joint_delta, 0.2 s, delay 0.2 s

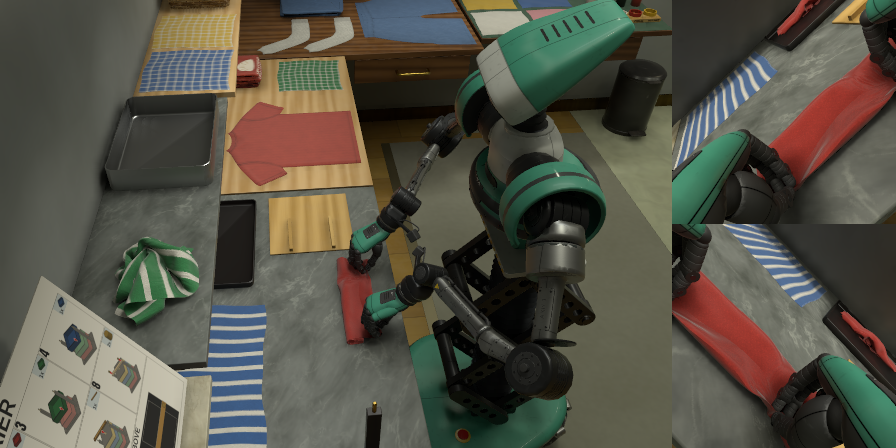R joints 18 43 -57 128 3 -72 55, 373 -71 21, 2 0 -100, 97 24 2, 0, tips 16 41 123, 21 55 125, 4 55 124, -13 51 122, -27 53 109. L joints 25 57 -64 133 6 -70 69, 361 126 24, 0 -1 -100, -99 12 -1, 0, tips 15 -44 122, 21 -55 125, 4 -55 124, -12 -52 122, -27 -54 109. Torso joints 287. Base. Camera 538 1084 1210, -6 -75 -66, -100 8 0

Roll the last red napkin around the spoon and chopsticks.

R495503500504496500502501t500506498i500496498m500499500r500502500l499502500 L497502499505496497502501t501498499i500503499m500499500r500498500l500498500 B500500500
